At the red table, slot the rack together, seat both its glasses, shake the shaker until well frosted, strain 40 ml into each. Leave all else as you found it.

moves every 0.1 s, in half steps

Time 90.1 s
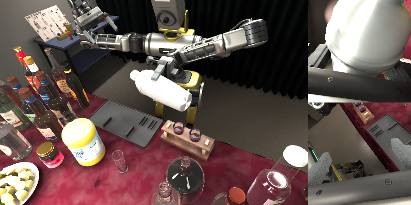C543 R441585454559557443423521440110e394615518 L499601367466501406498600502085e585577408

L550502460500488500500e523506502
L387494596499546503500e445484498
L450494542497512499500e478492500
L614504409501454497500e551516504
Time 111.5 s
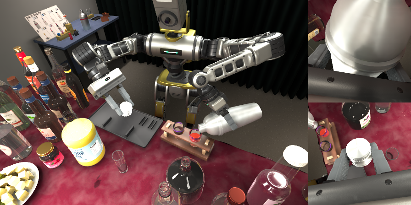C543 R471609356551574456434500425038e432603443 L562645365551579466485546587085e602589407

L489504510496500520500
L476500519498500514500
L463498525
L457498530
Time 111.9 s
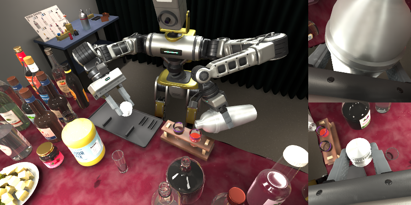C543 R471609356551574456434500425038e432603443 L558646369542584465480546586085e604590407

L455498531
L456498528499500498500
L463496525500500491500e451480491
L473492518504500485500
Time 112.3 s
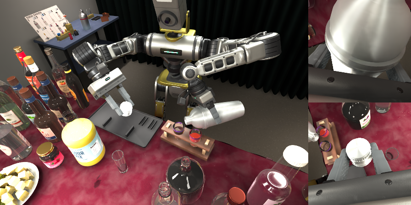C543 R471609356551574456434500425038e432603443 L549646375544582465482547586085e595587405

L484490508505500482500
L493492504505500482500e457482499
L498490501504500480500e459476502
L497488499503500483500e462480503
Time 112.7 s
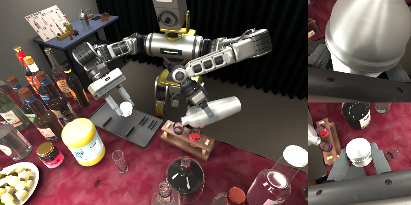C543 R471609356551574456434500425038e432603443 L547645376555577467488546588085e585583404

L497490499503500488500e472488502
L498492501502500490500
L500492500500500491500
L498492501501500493500
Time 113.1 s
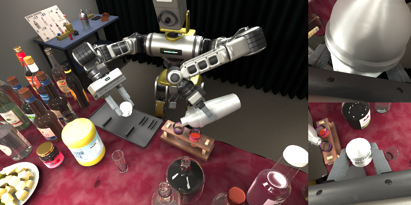C543 R471609356551574456434500425038e432603443 L547643376562572469492546589085e581581404

L497492499502500495500
Le487488506
L498494501501500497500
L498492501500500496500e485484510
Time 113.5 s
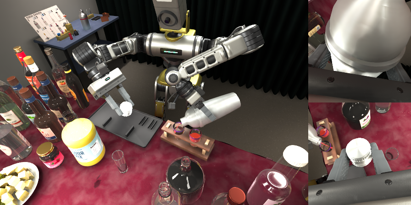C543 R471609356551574456434500425038e432603443 L546642375564571469493545589085e578580405

L498494501500500496500e486488507
L498494501500500496500
hold
L500496500501500497500
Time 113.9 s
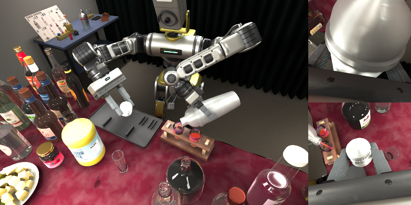C543 R471609356551574456434500425038e432603443 L546641375566569469494545589085e576578406

L499496498501500497500
L498496501501500497500
L498496501
hold
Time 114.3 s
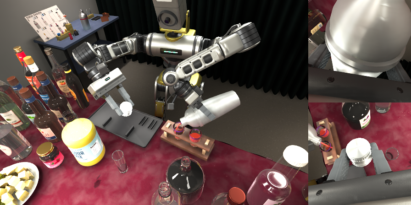C543 R471609356551574456434500425038e432603443 L546641375567568470495544590085e575578406

hold
hold
hold
hold
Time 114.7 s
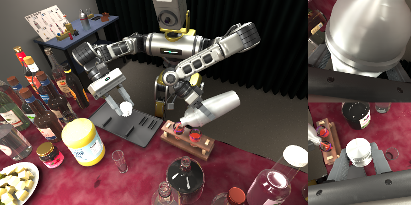C543 R471609356551574456434500425038e432603443 L546641375567568470495544590085e575578406

hold
hold
hold
hold
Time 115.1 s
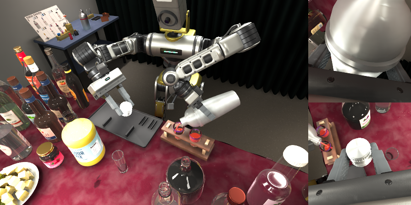C543 R471609356551574456434500425038e432603443 L546641375567568470495544590085e575578406

hold
hold
hold
hold
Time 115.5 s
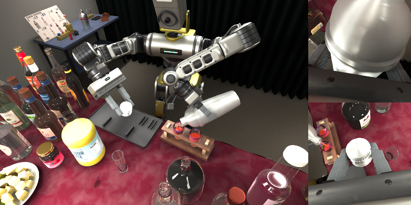C543 R471609356551574456434500425038e432603443 L546641375567568470495544590085e575578406

hold
hold
hold
hold
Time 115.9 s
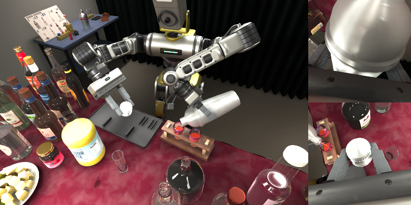C543 R471609356551574456434500425038e432603443 L546641375567568470495544590085e575578406

hold
hold
hold
hold
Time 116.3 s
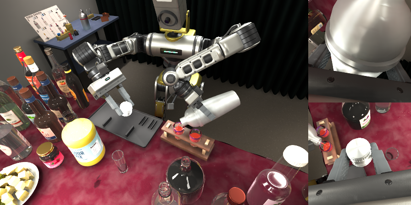C543 R471609356551574456434500425038e432603443 L546641375567568470495544590085e575578406

hold
hold
hold
hold
